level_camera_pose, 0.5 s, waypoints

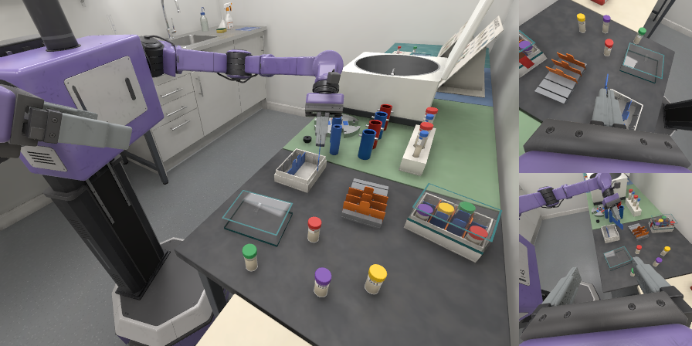R -220 145 305, 54 57 62, 78 -6 -63, 94. L 139 348 580, -17 71 -69, -97 0 24, 1. Camera 482, -4 61 79, 100 6 0
R445536326554557562578494437094 L535587395483571431403500524001

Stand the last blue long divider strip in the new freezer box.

L527592401462571440416500554000
